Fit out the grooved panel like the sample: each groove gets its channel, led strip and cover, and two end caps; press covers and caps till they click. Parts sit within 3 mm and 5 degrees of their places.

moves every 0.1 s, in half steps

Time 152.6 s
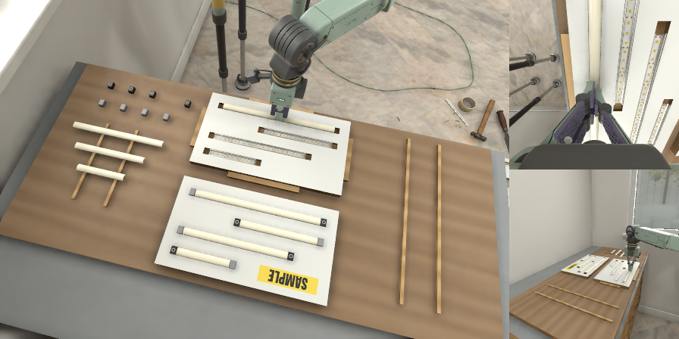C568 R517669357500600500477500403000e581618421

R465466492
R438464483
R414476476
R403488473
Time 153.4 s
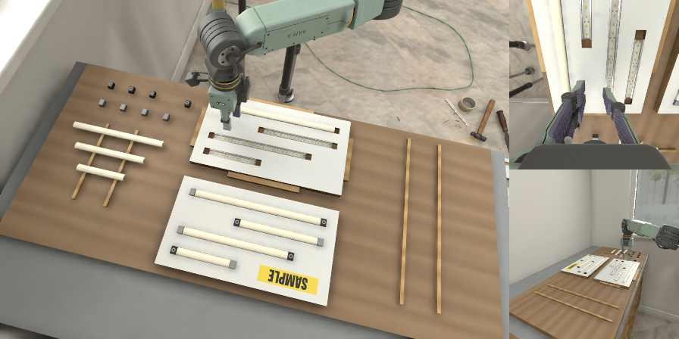C568 R483662348501600500477500403030e562608391

R398502474
R397502472
R397502472
R394502474
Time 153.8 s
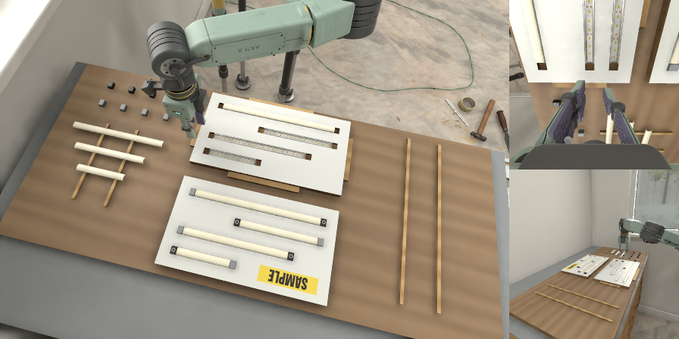C568 R462662343501600500477501403030e545605375

R395502472
R399502472
R399502472
R399502472
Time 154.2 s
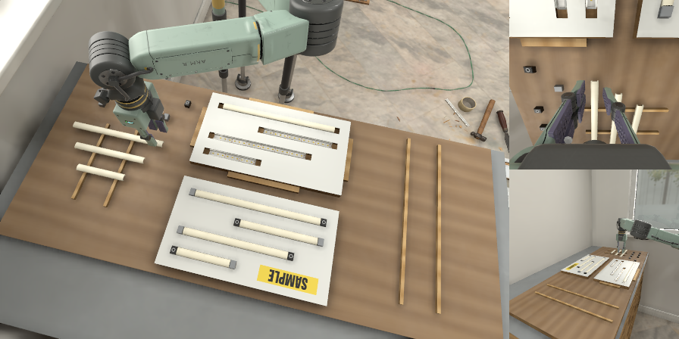C568 R439663337501600501477501403030e525605365

R404502473
R412502476
R424502479
R438502483
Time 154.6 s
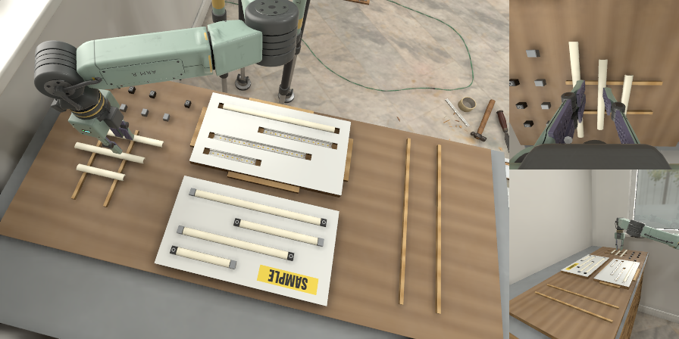C568 R420663332500600500477501403030e505606360

R459502487
R477500493
R490500497
hold
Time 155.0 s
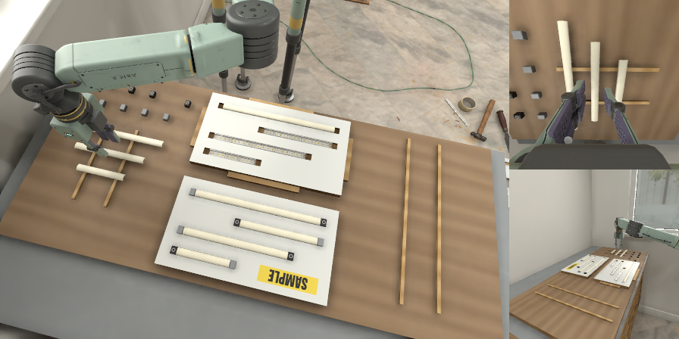C568 R414663330500600500477500403030e499607359

hold
hold
R496510500
R492522501
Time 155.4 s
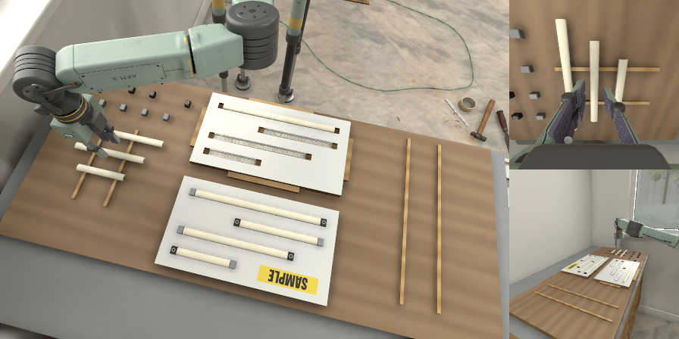C568 R413665330500600500477500403030e499607359

R490534501
R492540501
R494534501
R498522502
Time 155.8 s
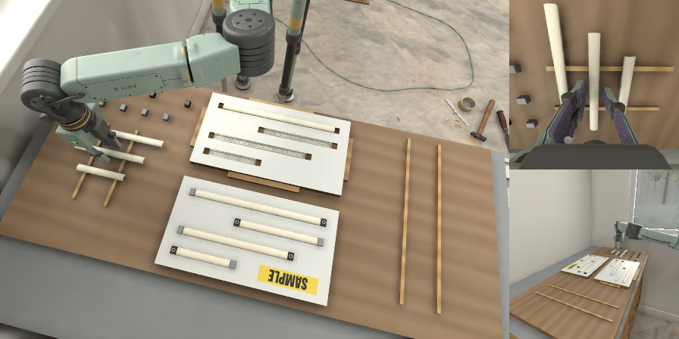C568 R411672331500600500477500403030e498611358

R500510500
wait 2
R500500500
R500500500500500500480
hold
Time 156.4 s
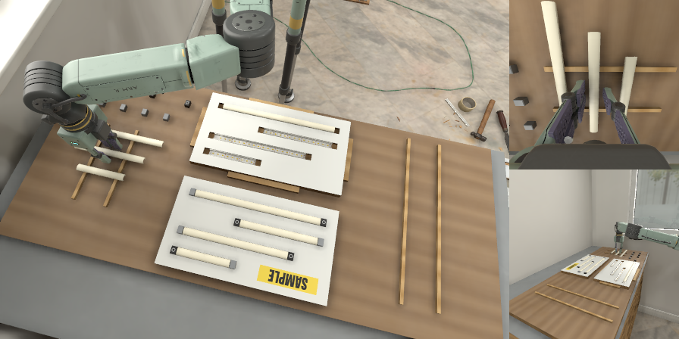C568 R412673331500600500477500403030e498611358

hold
hold
hold
hold
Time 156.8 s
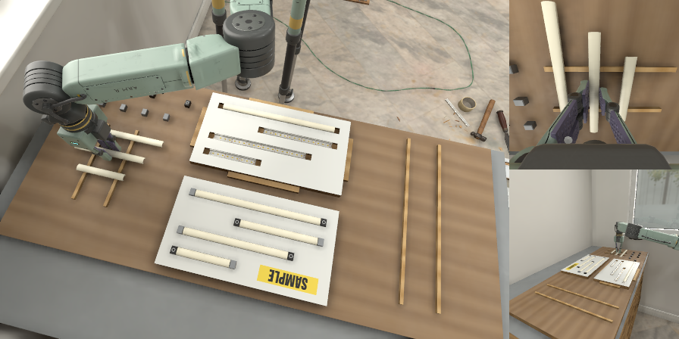C568 R412673331500600500477500403016e498611358

hold
R500500500500500500493
R500498500
R502486500
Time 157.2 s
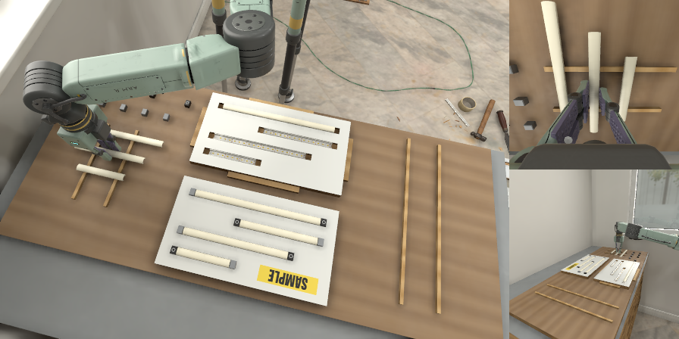C568 R412673331500600500477500403016e498611358

R508472501
R530456503
R556450506
R583460510
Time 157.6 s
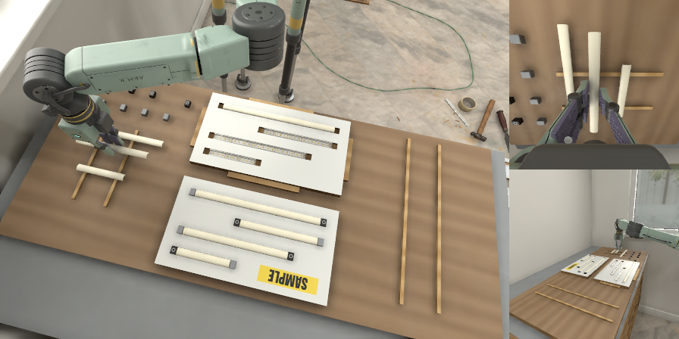C568 R418665331500600499477499403016e504607359

R601476512
R608492510
R610498511
R609502513
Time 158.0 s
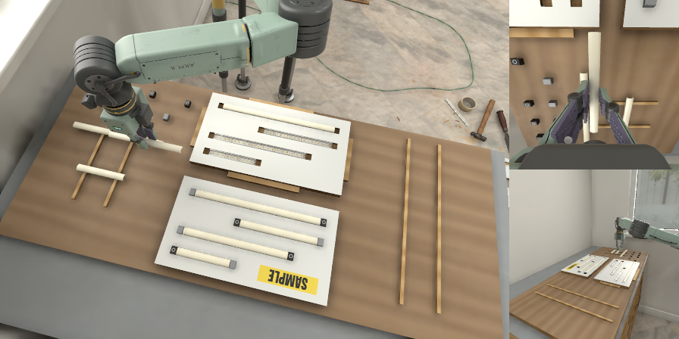C568 R440661333500600499477499403016e525605365

R611502513
R610500511
R610500511
R611502511
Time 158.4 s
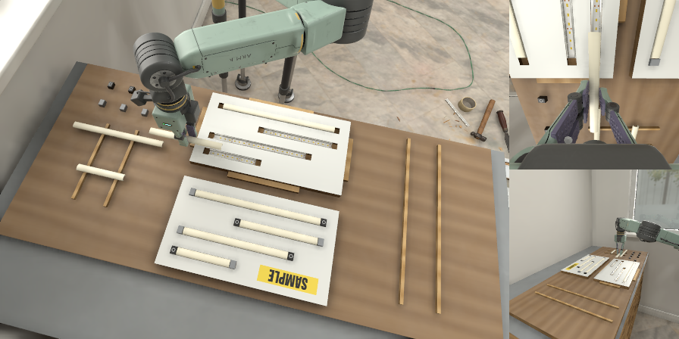C568 R463661336500600499477499403016e545605375

R609500513
R609500513
R610500511
R610500511
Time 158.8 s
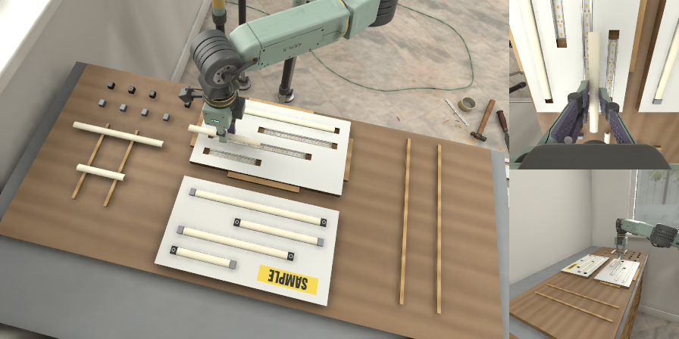C568 R487661338500600500477499403016e561608389

R611500511
R609500513
R607502512
R606504510
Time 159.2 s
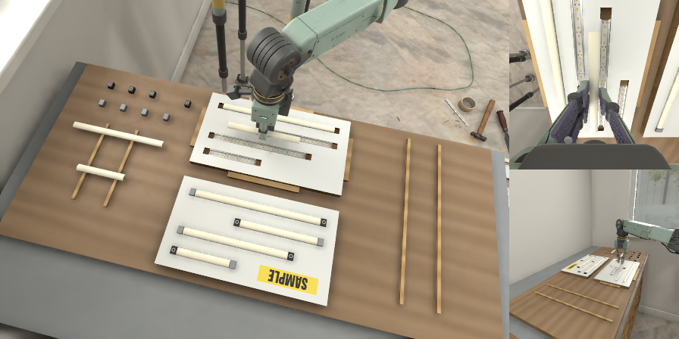C568 R510662341499600500477500403016e573611405

R598508509
R579514509
R558520507
R534522502
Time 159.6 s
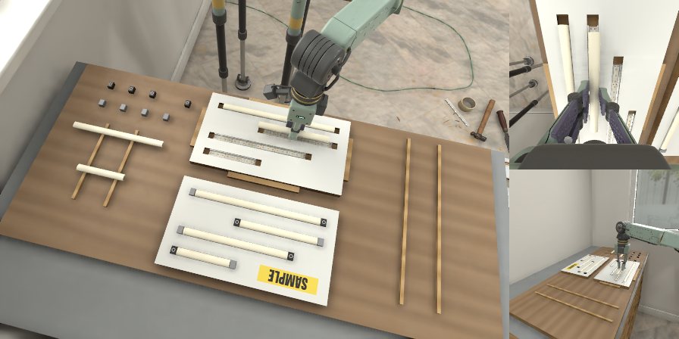C568 R527664343500600500477500403016e579615416

R516520500
R502512500
hold
R500500500
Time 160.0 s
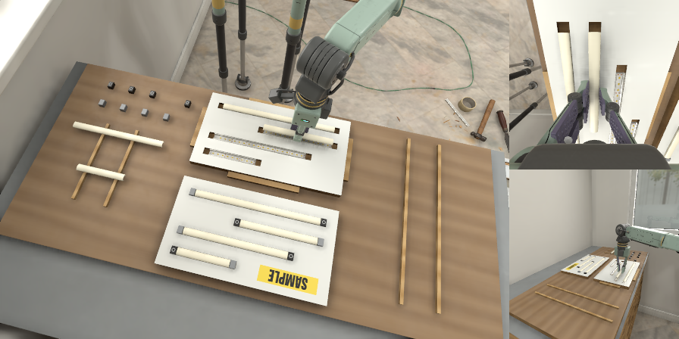C568 R529667343500600500477500403016e579616417

hold
R500500500
R500506500
R502512498
R502514498
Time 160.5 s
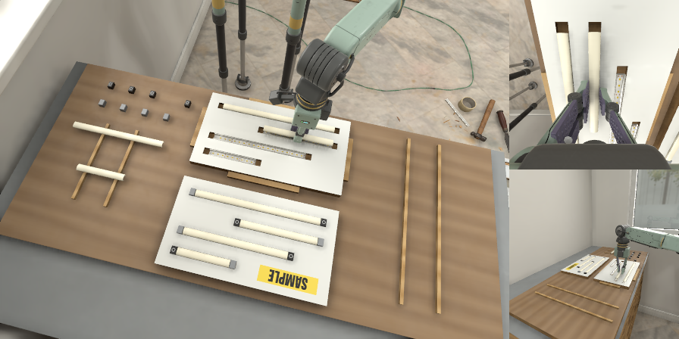C568 R530669342500600500477500403016e579617417

R500512500
R500508500
R500506500
R500504500
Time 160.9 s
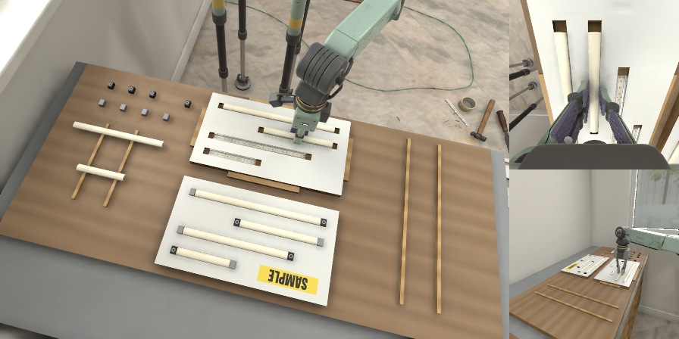C568 R530670342500600500477500403016e580618417

hold
hold
R500500500500500500510
R500500500500500500506
hold
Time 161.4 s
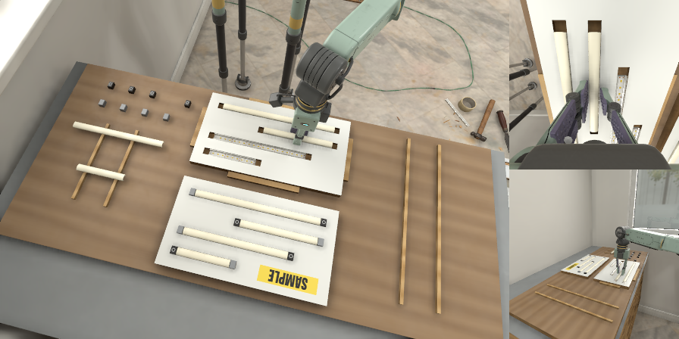C568 R530670342500600500477500403022e580618417

hold
R500496500
R498488502
R498484502
